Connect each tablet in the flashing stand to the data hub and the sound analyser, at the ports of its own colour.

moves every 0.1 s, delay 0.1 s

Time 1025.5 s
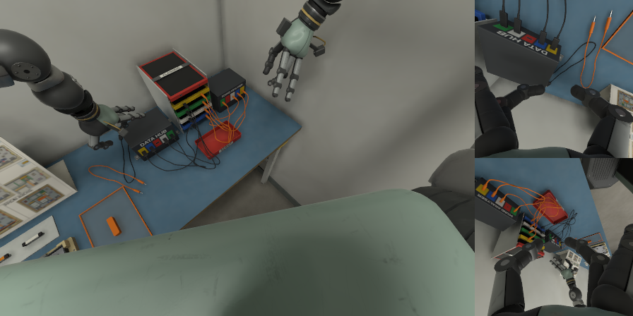C562 R525580369454588491518500402034t500474645i523602629m500525646r477603629e608509315 L398614335487597519452511413035t500533631i523397629m500481631r477397629e371517266

L449516480496493495500t500493499m500504500
L450516481496493495500t500494500
L449516480496494495500t500492500
L450516481496494495500t500491500
L453518482496494496500t500495500
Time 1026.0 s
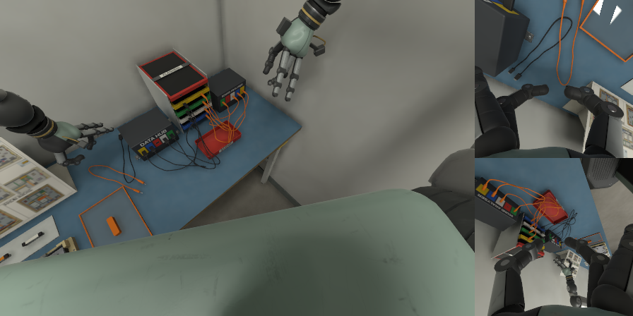C562 R525579369454588492518500402034t500474645i523602629m500525646r477603629e608509315 L370624324496599511464508407020t500523629i523397629m500485631r477397629e361529248

L460523485496495497500t500496500e496518495
L469529488497496498500t500496500
L481534493498497499500t500499499i500501501m500503499r500501501e500517508
L491536498t500496497i500504503m500508496r500504504e501516510
L498535500500500500500t500498500i500501500m500499500r500499500
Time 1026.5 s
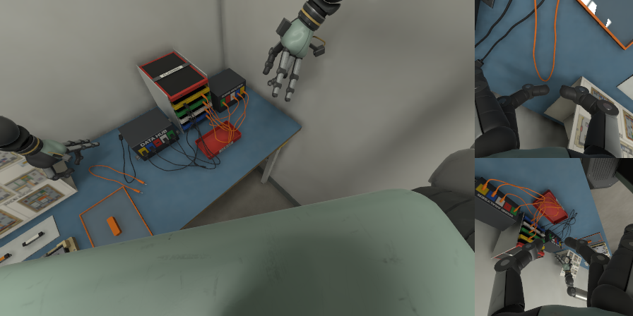C562 R525580369454588492518500402034t500474645i523602629m500525646r477603629e608509315 L353640317501600505472505404013t500518629i523397629m500487630r477398629e359538245

L501531501i500499499m500498501r500499499
L502524501e502514510
L502516500
L501507499r500498498
Lr500497497
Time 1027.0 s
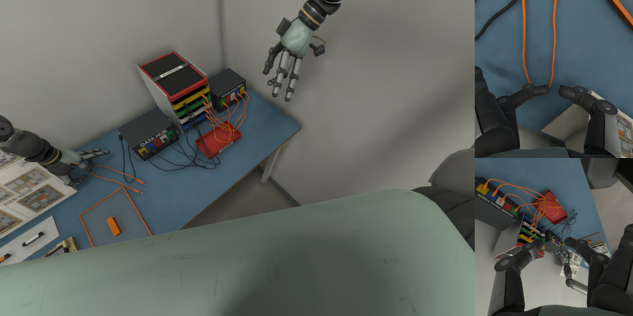C562 R525580369454588491518500402034t500474645i523602629m500525646r477603629e608509315 L353654318501600504472504404012t500516629i523397629m500486630r477399631e360545250

L501498500
hold
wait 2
L502499499
R502499499 L503498499
hold
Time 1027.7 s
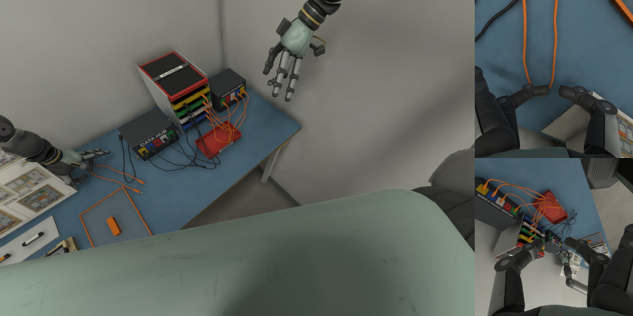C562 R525580369454588491518500402034t500474645i523602629m500525646r477603629e608509315 L353654318501600505472505404012t500516629i523397629m500486631r477399631e360546250

hold
hold
L501500500
L502502500
L503503499
L504502499
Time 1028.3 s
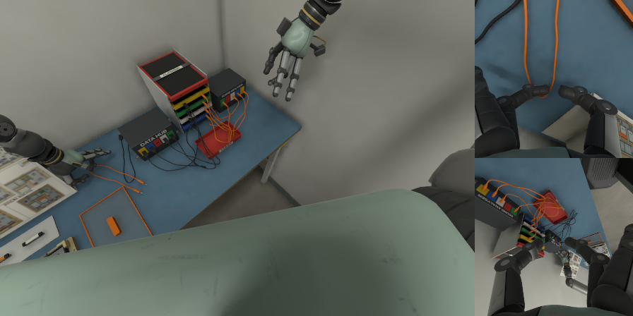C562 R525580369454588491518500402034t500474645i523602629m500525646r477603629e608509315 L354655319501600505472505404012t500516629i523397629m500486631r477399631e360546250

L504502499
L503503499
L503503499500501500500
L503502500
L504502500
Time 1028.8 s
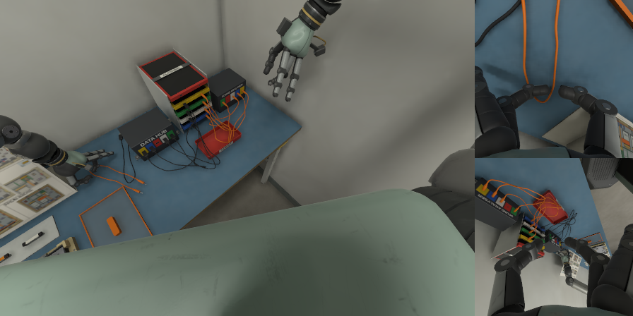C562 R525580369454588491518500402034t500474645i523602629m500525646r477603629e608509315 L355657319501600505471505404012t500516629i523397629m500486631r477399631e360547251

L504503499
L503503499
L501503499
L501503499
L501503499
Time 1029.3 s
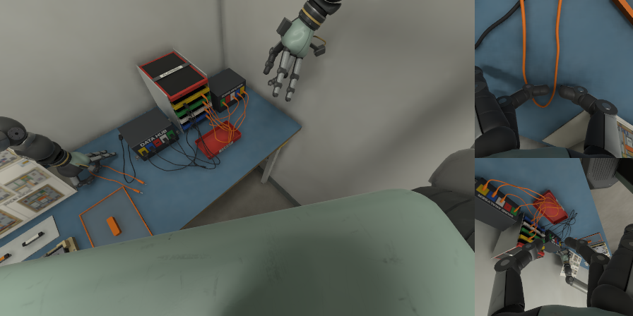C562 R525580369454588491518500402034t500474645i523602629m500525646r477603629e608509315 L356659319501600505471505404012t500516629i523397629m500486631r477399631e360547252

L501503499
L501504499
L501504499
L501503499
L501499499
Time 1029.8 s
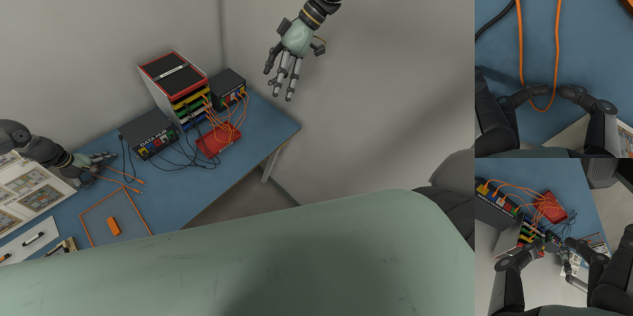C562 R525580369454588492518500402034t500474645i523602629m500525646r477603629e608509315 L356661319501600505471505404012t500516628i523397629m500486631r477399631e361548253

hold
hold
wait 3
Lt500498500m500502500r500498498
Lt500495500m500505500
hold
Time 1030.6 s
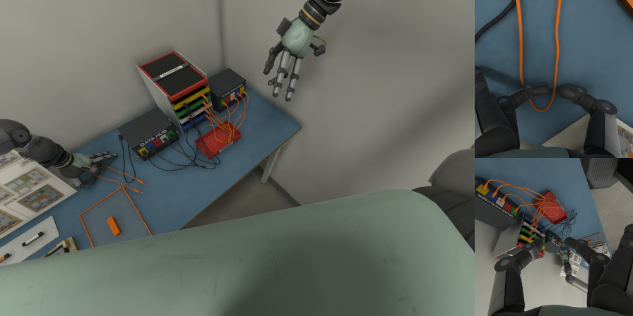C562 R525580369454588491518500402034t500474645i523602629m500525646r477603629e608509315 L356661319501600505471505404010t500515629i523397629m500487631r477400631e361548252

Lt500496500m500505500
Lt500496500m500505500
Lm500505500
Lt500497500
Lt500496500m500503500
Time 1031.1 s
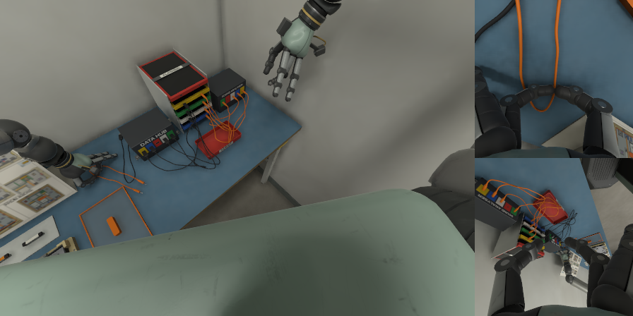C562 R525580369454588491518500402034t500474645i523602629m500525646r477603629e608509315 L356661319501600505471505404000t500509629i523397629m500494631r477400632e361548252

Lt500496500m500506499
Lt500496500m500506499
Lt500499499i500501501m500504498
L500499500t500496497i500504503m500507495r500499499
L500495500t500494496i500506505m500510493r500503503
L501490499i500506505r500506505
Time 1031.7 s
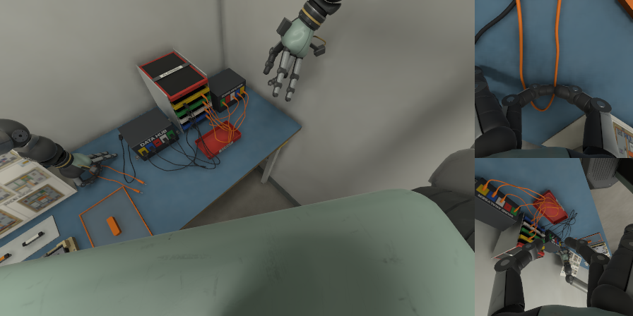C562 R525580369454588491518500402034t500474645i523602629m500525646r477603629e608509315 L356661319501600505471505404000t500509630i523398630m500495632r477400632e361548252

L501487499i500506505r500507505
L501485499i500506505r500507505
L501479499i500507505
L501471500i500507504r500506504
L502464500500501500500i500507504r500506504
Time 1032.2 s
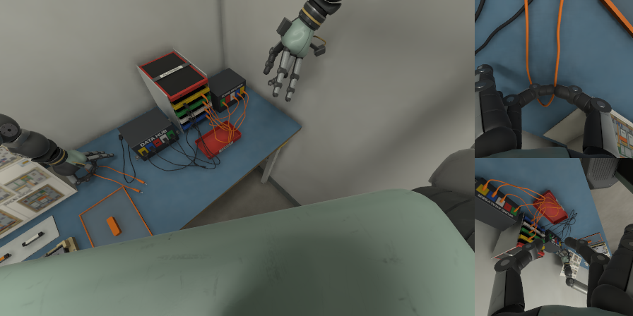C562 R525579369454588491518500402034t500474645i523602629m500525646r477603629e608509315 L356654319501600505471505404000t500509630i523407637m500495632r477409638e360546250

R503499497 L504461499500503500500i500507504
R506499495500501501500 L507458501501506499500i500507504
R509498493501503502500 L512458502502510498500i500507504
R512497490501504503500 L518457503503516497500e500485495
R515497487501504503500 L522456504504520497500i500504502
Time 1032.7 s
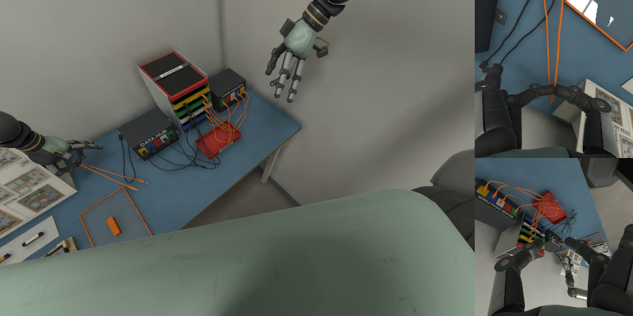C562 R527579368452588493516501401034t500474645i523602629m500525646r477603629e611511313 L359633319503600507462507408000t500509630i523418643m500495632r477415642e359540243

R517497486501505503500 L523456504505522497500
R517498485500505503500 L524457505505523497500
R517497485500505503500 L525456505506523497500e502484499
R517497486501505503500 L525456505506523498500i500501500e503479500
R517497486500505504500 L524457505507522498500e503482500
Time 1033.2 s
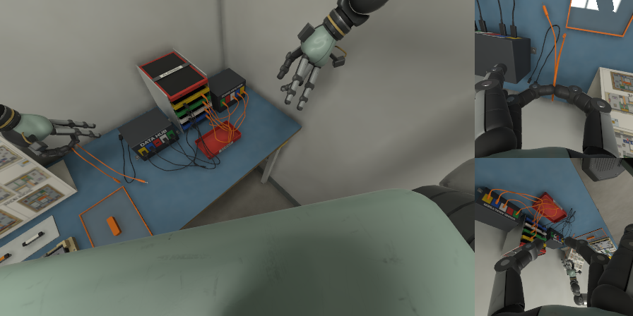C562 R535578361447585499507503400034t500474645i523602629m500525646r477603629e624517303 L372609323512598514429518432000t500509630i523421645m500495632r477415642e359533240

R516497486500505504500 L524457505507522498500e503483500
R516497486500505503500 L524457505508522498500e504482500
R516498485500505503500 L524456505509522499500e504482499
R516498485500504504500 L524457504509522499500e505480500
R517497485501504504500 L524457504509522499500e506480502
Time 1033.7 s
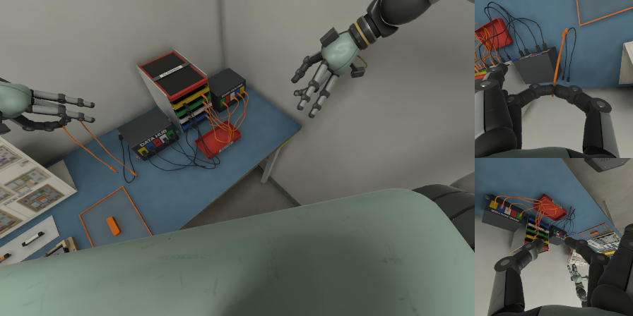C562 R544577354442581505497503400034t500474645i523602629m500525646r477603629e634526292 L385585326522595521408527471000t500509630i523422645m500495632r477415642e360524238

R517497486501505503500 L525457505510521500500e506481502
R516497486500505504500 L525456505510521500500e508478501
R516497486500504504500 L524457505510521500500e508479501
R516497485500504504500 L523457505511521501500e507483502
R515497485500505504500 L523457505512521501500e507484502
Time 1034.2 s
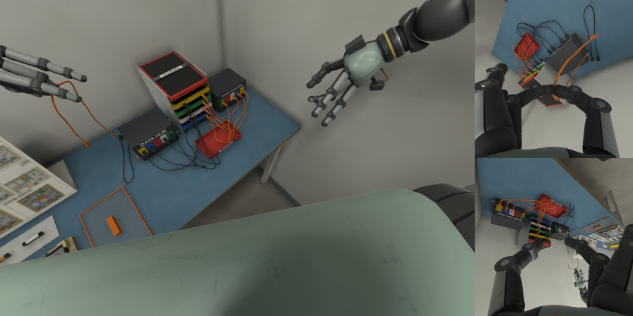C562 R553575347436576511488504401034t500474645i523602629m500525646r477603629e642538280 L398561330532591527405528516000t500509630i523422645m500495632r477415642e364513238

R516498486499505503500 L523457504512520501500e508484502
R516497486500504503500 L524457504513520501500e508484503
R515497486500504504500 L525458505513519502500e509484504
R514497486500504504500e502518481 L528460506513518502500e510484505
R513497487500503504500e502512482 L531464506512516502500
